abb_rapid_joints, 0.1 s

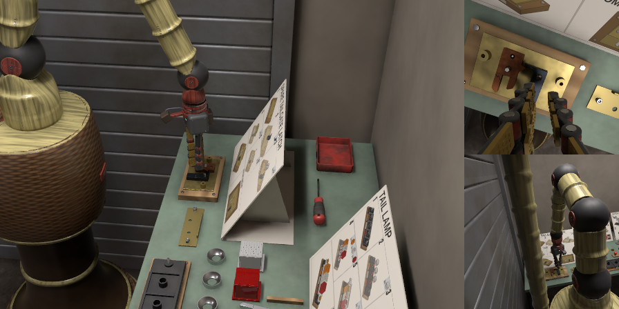R joints 1 10 43 103 -2 23 -19, 486 -11 96, 1 -1 -100, 33 -94 2, 16. Torso joints 263. Base. Camera 646 -1298 1078, -4 80 -59, 100 5 0
MoveAbsJ [1.0,9.9,43.2,102.7,-1.8,23.5,-18.8], vmax, fine, tool0;
g_MoveTo 16.0;
Set_torso [262.9];
Set_base [0.0,0.0,0.0];

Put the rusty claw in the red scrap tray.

MoveAbsJ [-4.0,10.3,43.6,102.9,0.2,22.9,1.4], vmax, fine, tool0;
g_MoveTo 39.0;
